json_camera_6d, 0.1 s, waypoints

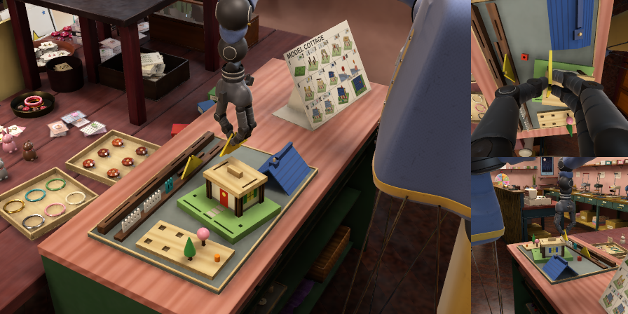R -4 -60 1701, 1 84 55, 76 35 -55, 0, tips 0 -12 176, 15 11 177, -15 11 178. Camera 1107, 0 -82 -57
{"arm": {"position": [-0.004, -0.060, 1.701], "rotation": [0.653, -0.421, 0.630, 0.757, 0.351, -0.551], "gripper": 0.000, "thumb": [0.000, -0.012, 0.176], "index": [0.015, 0.011, 0.177], "middle": [-0.015, 0.011, 0.178]}}

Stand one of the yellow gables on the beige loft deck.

{"arm": {"position": [0.020, -0.038, 1.627], "rotation": [0.702, -0.398, 0.591, 0.712, 0.362, -0.602], "gripper": 0.000, "thumb": [0.000, 0.004, 0.168], "index": [0.015, -0.001, 0.173], "middle": [-0.015, -0.002, 0.172]}}
